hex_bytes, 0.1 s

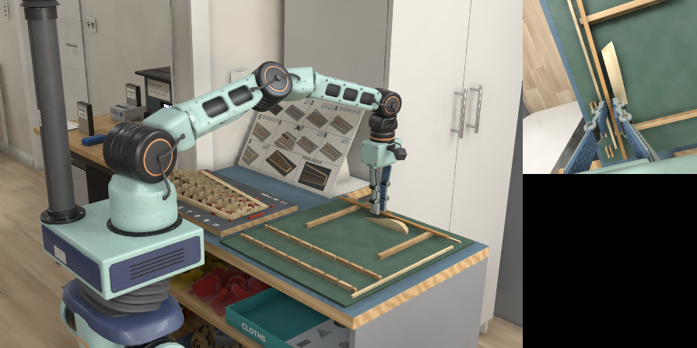R 309 660 1650, 0 100 0, -76 0 -65, 15. Base. Camera 701, 0 33 95, 100 1 0

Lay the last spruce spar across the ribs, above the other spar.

7F38048047F6801802E42800800800
